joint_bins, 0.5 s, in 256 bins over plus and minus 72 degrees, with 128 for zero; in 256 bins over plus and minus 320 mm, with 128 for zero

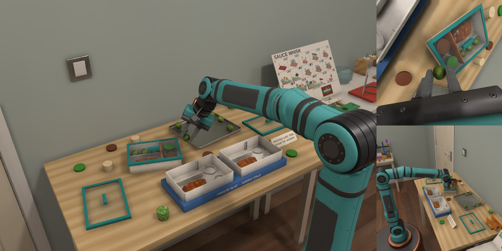R joints 2 -5 109 23 60 29, 665 54 109, 30 33 -89, 57 68 45, 28. Base. Camera -297 609 812, 74 -43 -51, -52 -85 -4

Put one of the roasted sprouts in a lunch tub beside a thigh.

113 121 134 133 145 93 62 128 128 128
